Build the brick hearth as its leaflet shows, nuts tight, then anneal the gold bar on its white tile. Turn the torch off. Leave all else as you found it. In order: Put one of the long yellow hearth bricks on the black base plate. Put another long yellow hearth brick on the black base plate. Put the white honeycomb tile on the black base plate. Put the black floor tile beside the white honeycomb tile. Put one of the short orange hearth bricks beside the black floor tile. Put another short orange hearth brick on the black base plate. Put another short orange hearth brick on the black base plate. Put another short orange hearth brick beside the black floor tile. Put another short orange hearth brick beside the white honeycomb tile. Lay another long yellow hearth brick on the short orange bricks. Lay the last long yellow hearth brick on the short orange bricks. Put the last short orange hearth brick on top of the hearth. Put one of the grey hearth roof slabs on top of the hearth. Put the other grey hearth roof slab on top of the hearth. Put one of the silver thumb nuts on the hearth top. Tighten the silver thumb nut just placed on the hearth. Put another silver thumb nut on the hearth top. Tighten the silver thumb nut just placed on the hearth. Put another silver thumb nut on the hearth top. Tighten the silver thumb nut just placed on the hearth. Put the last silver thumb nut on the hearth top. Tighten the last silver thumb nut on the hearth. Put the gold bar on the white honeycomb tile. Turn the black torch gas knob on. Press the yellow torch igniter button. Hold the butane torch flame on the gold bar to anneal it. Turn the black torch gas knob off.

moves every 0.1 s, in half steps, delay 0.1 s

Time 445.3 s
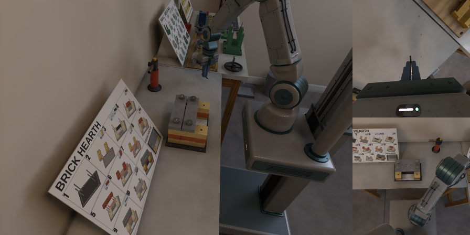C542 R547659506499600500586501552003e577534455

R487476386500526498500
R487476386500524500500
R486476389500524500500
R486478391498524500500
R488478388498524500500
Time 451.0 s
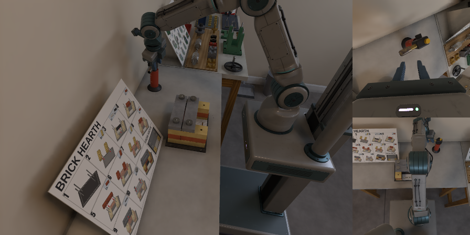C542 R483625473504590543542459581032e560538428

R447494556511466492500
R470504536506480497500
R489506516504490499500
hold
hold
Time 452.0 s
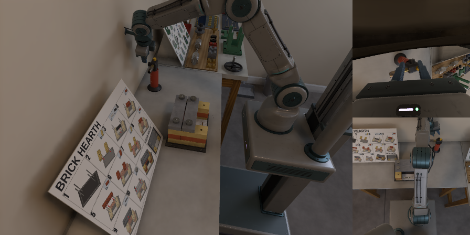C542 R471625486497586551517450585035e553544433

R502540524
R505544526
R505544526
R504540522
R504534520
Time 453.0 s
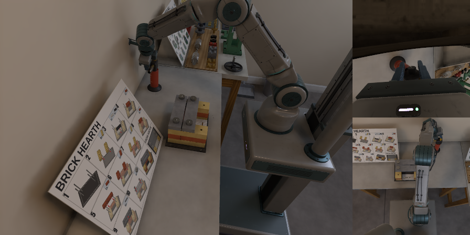C542 R473639494497586550516451586035e549549437

hold
hold
hold
R502500498500500500495
hold
hold
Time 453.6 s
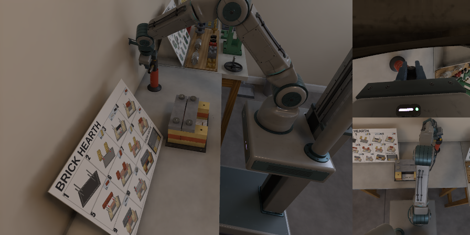C542 R473639494497586550516451586021e549549437

hold
R500502500494500499500
R500504498488500500500
R500504498478500504500
R501506496469500506500
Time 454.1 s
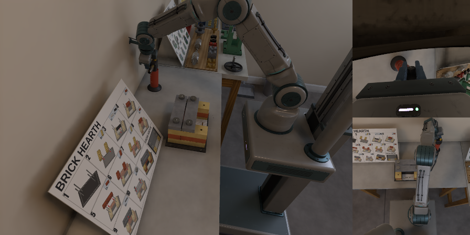C542 R473639494497588547516454587021e549549439

R501506496463500507500
R499508496461500507500
R499508494461500507500
R501508494461500507500
R501508494461500507500
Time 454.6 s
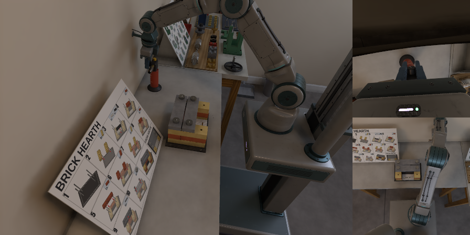C542 R472639493491598516518486597021e553549451

R501508492461500507500
R499508492461500507500
R499508492459500508500
R499508492459500508500
R501508492459500508500
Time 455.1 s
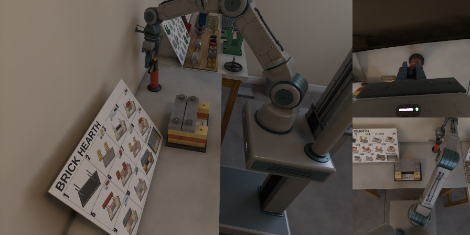C542 R472639492485598487518516597021e556553465

R499508492461500507500
R499506492461500507500
R499506492461500507500
R499506492461500507500
R499506494461500507500
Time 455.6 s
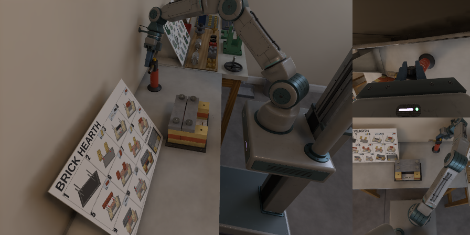C542 R472638491478585452516551584021e559561478

R499506494465500506500
R499506494472500505500
R499506494480500504500
hold
hold
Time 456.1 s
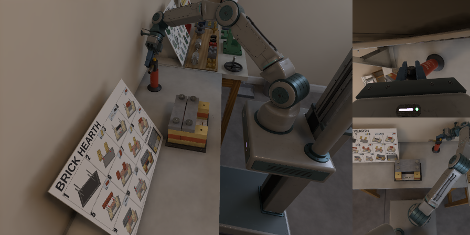C542 R472638490475570433513571569021e559571487

hold
R500500500500500500500
hold
hold
hold
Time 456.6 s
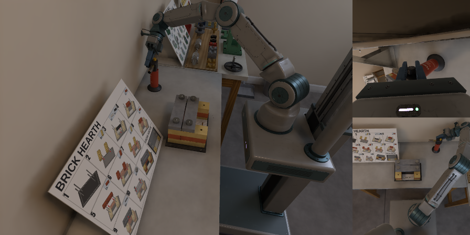C542 R472638491474569432512572569021e560572487

R500500498500500500513
hold
hold
hold
R500500502
R502494510
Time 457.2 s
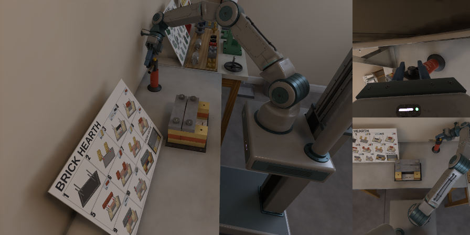C542 R472638490475569433512572569034e559572487

R504486520502500498493
R512464532506500497500
R519442539514500497487
R528430533524500496500
R531434517531500494492
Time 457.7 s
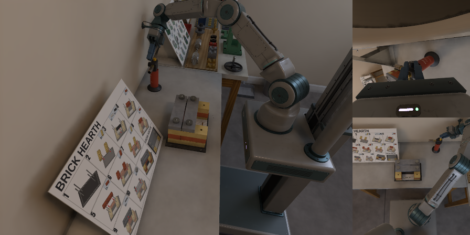C542 R475630497475574437514567573014e560570487

R526458485535500494500
R521486462535500494495
R516510456527500493500
R511518472517500495500
R504516489
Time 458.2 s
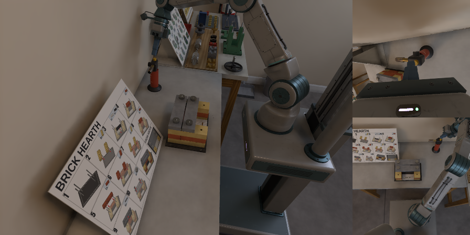C542 R480624492480589459517545588000e566552474

hold
R500502500
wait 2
R500506500
R500512502500498502500
R500516502
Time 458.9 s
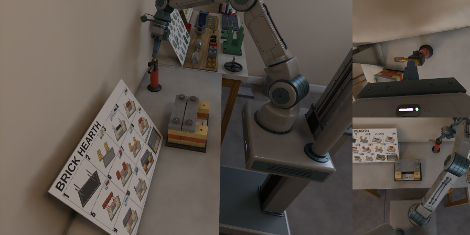C542 R480626491480590460517543589000e566550473

R500516502
hold
hold
R500496502
R500488500
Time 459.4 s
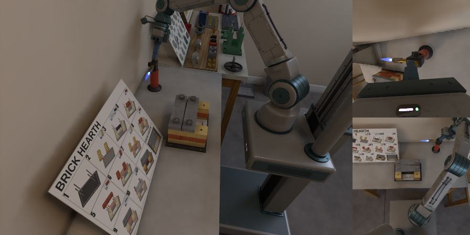C542 R480628491480589460515543589000e566551473

R500480500
R500478500
R500484500
R500494500
hold
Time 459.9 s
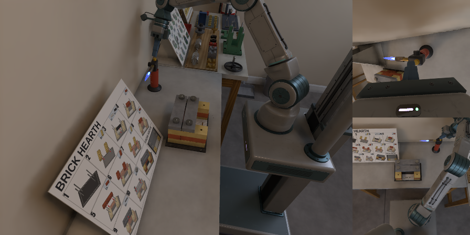C542 R481624491480590460516543589000e567550472

hold
R505494503498504498500
R507490507493510495510
R515498514483520487509
R520512521474530480505
R525522528467536477500
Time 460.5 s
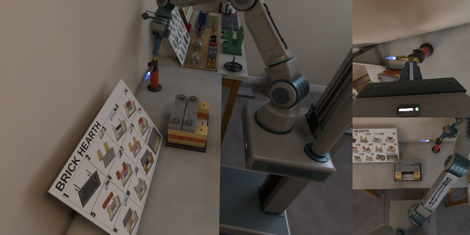C542 R482623492481588457523547585008e567551473

R528522530465540478510
R528522530465540476500
R525524528465540476507
R521524525465540476500
R518522521465540476506
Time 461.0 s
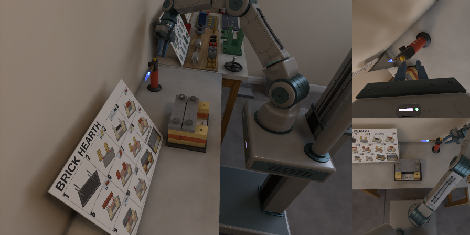C542 R488628500480577439558559556027e567559483

R515522516463540474500
R510522512463540476507
R505522507465540476500
R502520502465540476506
R497522496465540476500
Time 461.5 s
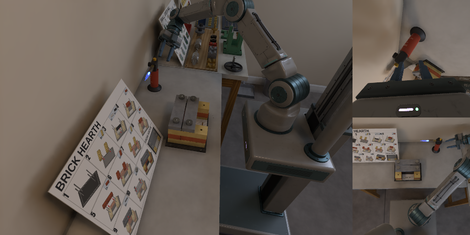C542 R492633504473562427581556517040e568567490

R495522493465540476507
R492522489465540476500
R487522486465540476506
R485522484465542476500
R485522484465540476506
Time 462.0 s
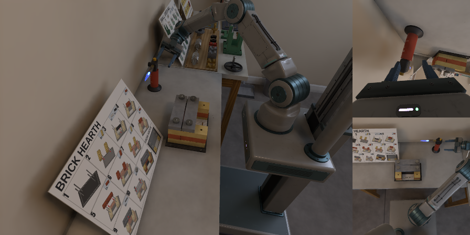C542 R490639502456545422589532468059e570569493

R485520484467538475500
R485520486470536479500
R485516484479526486500
R487512484488514492500
R490508490
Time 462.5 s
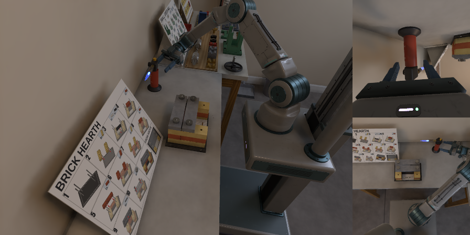C542 R486644498440534428577502437065e572569494

hold
R500500500500500500500
hold
hold
R492502489500502500500
R482504477502502500500
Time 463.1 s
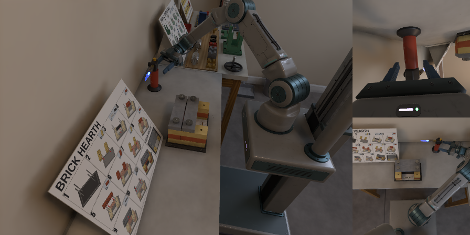C542 R485645497439534428576500435065e571569494

R472510467502502500500
R467514465
R472516467
R477512472
R487508484
